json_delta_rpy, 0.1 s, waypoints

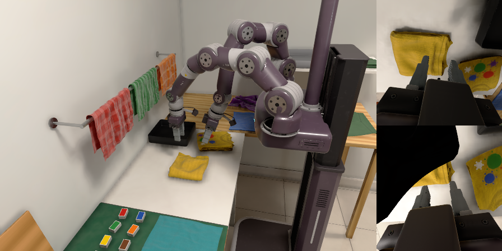R 370 2 913, 33 3 -94, 9 -100 0, 41. L 503 4 910, -2 -5 -100, -9 -99 5, 41. Base. Camera 128 1053 1565, 26 -84 -48, -96 -27 -5

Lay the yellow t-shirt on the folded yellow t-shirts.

{"right": {"position": {"x": -0.1, "y": 17.8, "z": -11.5}, "rotation": {"roll": 0.7, "pitch": -0.2, "yaw": -0.5}}, "left": {"position": {"x": 1.4, "y": 18.0, "z": -11.6}, "rotation": {"roll": 0.5, "pitch": -0.2, "yaw": 0.7}}, "base": {"forward": 0.1, "left": 0.5, "turn_left": 0.0}}
